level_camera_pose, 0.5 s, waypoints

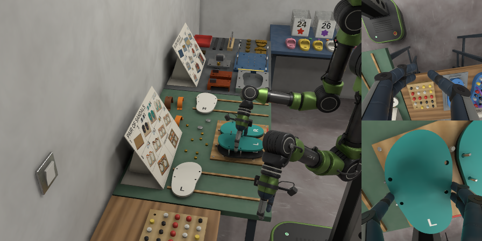R 275 1075 1418, -2 100 0, 38 1 93, 109, tips 0 -64 145, 12 63 147, -12 63 146. L 261 908 831, 0 100 0, -44 0 -90, 22, tips 0 20 146, 12 -19 146, -12 -19 146. Base. Camera 1139, 0 56 83, 100 0 0
R569769605498600500538501593109t500500500i500500500m500500500 L565727458500600500456500410022t500500500i500500500m500500500 B500500500

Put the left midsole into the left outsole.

R569771604498600500537501593094t500527502i500478502m500476503
